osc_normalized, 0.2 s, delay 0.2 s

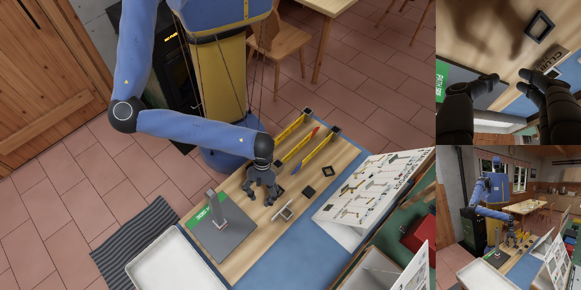R 780 -106 848, 32 -12 -94, 58 81 9, 36, tips 0 -29 177, 15 30 178, -15 28 178. Base. Camera 1137 -294 1922, -52 8 -85, 30 95 -10

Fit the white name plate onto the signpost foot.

[0.064, 0.190, 0.040, 0.042, 0.047, -0.206, 0.63, 0.000, 0.018, -0.005, 0.000, -0.007, 0.000, 0.000, -0.014, -0.005, 0.000, 0.000, 0.000]
